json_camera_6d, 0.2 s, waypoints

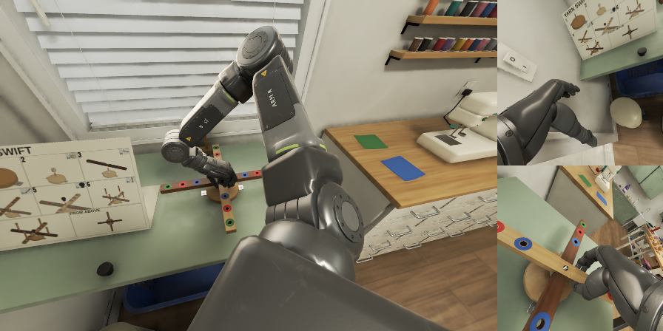R -94 67 634, 1 74 67, 98 -14 14, 24, tips 14 28 124, 23 66 125, 6 67 125, -10 43 56, -22 42 51. L -495 353 107, -3 72 69, 61 56 -56, 96, tips 15 12 123, 21 -106 124, 4 -106 125, -13 -107 122, -28 -104 102. Base. Head -62 43. Camera 1388, 4 -72 -69
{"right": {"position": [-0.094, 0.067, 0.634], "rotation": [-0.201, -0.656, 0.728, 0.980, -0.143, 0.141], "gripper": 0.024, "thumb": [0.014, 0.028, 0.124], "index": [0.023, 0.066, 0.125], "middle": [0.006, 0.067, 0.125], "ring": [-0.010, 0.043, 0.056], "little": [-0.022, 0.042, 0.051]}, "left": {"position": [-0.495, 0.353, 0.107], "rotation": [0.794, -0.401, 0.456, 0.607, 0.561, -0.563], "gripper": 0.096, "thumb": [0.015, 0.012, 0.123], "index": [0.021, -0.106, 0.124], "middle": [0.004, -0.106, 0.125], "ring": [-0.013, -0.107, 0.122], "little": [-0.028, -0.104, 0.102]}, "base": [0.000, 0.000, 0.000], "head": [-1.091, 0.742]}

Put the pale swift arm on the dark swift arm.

{"right": {"position": [-0.094, 0.069, 0.636], "rotation": [-0.200, -0.666, 0.718, 0.980, -0.145, 0.138], "gripper": 0.009, "thumb": [0.019, 0.064, 0.108], "index": [0.021, 0.047, 0.118], "middle": [0.005, 0.050, 0.117], "ring": [-0.010, 0.043, 0.056], "little": [-0.021, 0.041, 0.051]}, "left": {"position": [-0.495, 0.353, 0.107], "rotation": [0.794, -0.400, 0.457, 0.607, 0.562, -0.562], "gripper": 0.096, "thumb": [0.015, 0.012, 0.123], "index": [0.021, -0.106, 0.124], "middle": [0.004, -0.106, 0.125], "ring": [-0.013, -0.107, 0.122], "little": [-0.028, -0.104, 0.102]}, "base": [0.000, 0.000, 0.000], "head": [-1.090, 0.742]}
